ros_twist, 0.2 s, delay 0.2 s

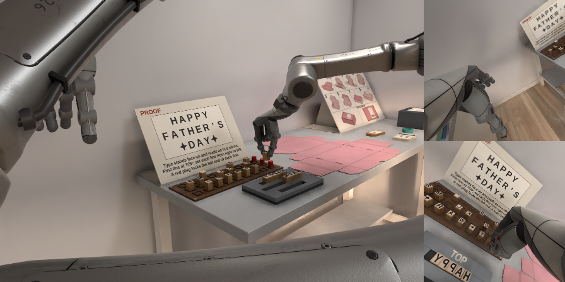R 744 -266 76, 0 0 -100, 100 -6 0, 2, tips 16 36 134, 17 62 135, 7 47 74, -11 43 65. L 585 335 280, 0 0 -100, -100 0 0, 104, tips 9 10 133, 25 -112 135, 6 -113 135, -11 -113 131. Base. Camera 142 495 364, 72 -65 -25, -68 -73 -5

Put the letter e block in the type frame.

right_twist: {linear: {x: -0.159, y: 0.097, z: -0.006}, angular: {x: 0.00, y: -0.02, z: -0.02}}
right_gripper: {position: 0.000}
right_thumb: {thumb_x: 0.000, thumb_y: 0.000, thumb_z: 0.000}
right_index: {index_x: 0.000, index_y: 0.000, index_z: 0.000}
right_middle: {middle_x: 0.000, middle_y: 0.000, middle_z: -0.005}
right_ring: {ring_x: 0.000, ring_y: 0.001, ring_z: -0.007}
left_twist: {linear: {x: 0.000, y: 0.000, z: 0.000}, angular: {x: 0.00, y: 0.00, z: 0.00}}
left_gripper: {position: 0.104}
left_thumb: {thumb_x: 0.000, thumb_y: 0.000, thumb_z: 0.000}
left_index: {index_x: 0.000, index_y: 0.000, index_z: 0.000}
left_middle: {middle_x: 0.000, middle_y: 0.000, middle_z: 0.000}
left_ring: {ring_x: 0.000, ring_y: 0.000, ring_z: 0.000}
cmd_vel: {linear: {x: 0.000, y: 0.000}, angular: {z: 0.00}}
